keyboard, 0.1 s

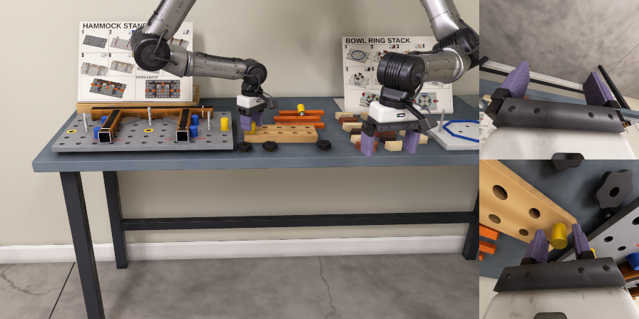R 41 537 1375, 0 100 0, -67 0 -74, 43. L 334 414 918, 0 100 0, -98 0 -20, 94. Base. Camera 593, 0 44 90, 100 0 0

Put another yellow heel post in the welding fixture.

R> x38
